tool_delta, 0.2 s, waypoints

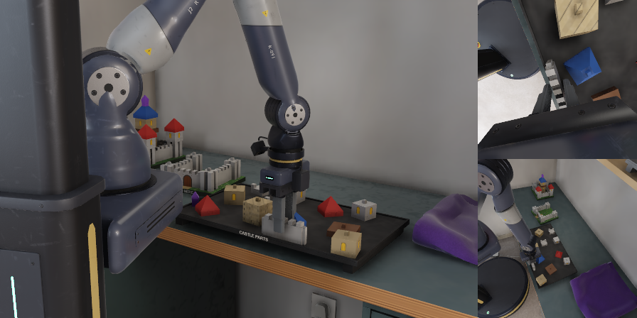R 92 407 1075, 0 100 0, 59 -1 81, 26. Base. Camera 1202, 0 25 97, 100 -1 0

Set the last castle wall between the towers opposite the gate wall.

R500500500500500500474 B500500500
